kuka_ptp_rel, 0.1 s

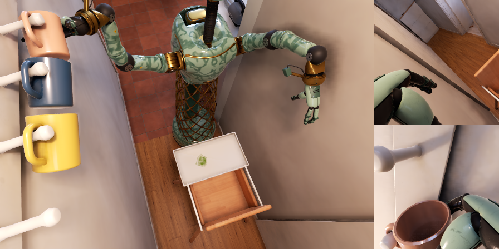R joints 155 58 120 66 26 77 -57, 257 -498 1598, 83 -14 54, -3 -98 -20, 81, tips 12 -14 101, 18 93 102, 3 93 104. L joints 145 2 -1 29 0 -79 -2, 501 185 1281, 0 0 -100, -100 0 0, 81, tips 13 10 103, 18 -89 104, 3 -90 105. Torso joints 733. Camera 717 -321 1974, -37 13 -92, 30 95 2

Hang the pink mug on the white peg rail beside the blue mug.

R: PTP_REL {A1 0.03, A2 0.17, A3 0.12, A4 0.47, A5 0.03, A6 0.37, A7 0.00}
L: PTP_REL {A1 0.09, A2 -0.04, A3 0.00, A4 0.14, A5 0.00, A6 0.06, A7 0.03}
